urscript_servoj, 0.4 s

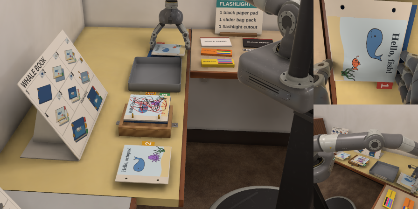R joints 9 78 7 34 -27 86 -79, 798 -69 36, -8 9 -99, 68 73 1, 145, tips 0 -86 177, 30 83 179, 0 83 179, -30 83 179. Torso joints 757. Base. Camera -636 1039 804, 69 -50 -52, -59 -81 -1
servoj([0.1577, 1.3653, 0.1137, 0.5984, -0.4691, 1.5087, -1.3801])
rq_move(12)
set_thumb([0.000, -0.086, 0.177])
set_index([0.030, 0.083, 0.179])
set_middle([0.000, 0.083, 0.179])
set_ring([-0.030, 0.083, 0.179])
set_torso([0.757])
set_base([0.000, 0.000, 0.0000])

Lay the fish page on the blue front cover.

servoj([0.1567, 1.3645, 0.1148, 0.6006, -0.4694, 1.5034, -1.3845])
rq_move(7)
set_thumb([0.000, -0.088, 0.177])
set_index([0.030, 0.085, 0.179])
set_middle([0.000, 0.085, 0.179])
set_ring([-0.030, 0.085, 0.179])
set_base([0.000, 0.000, 0.0001])
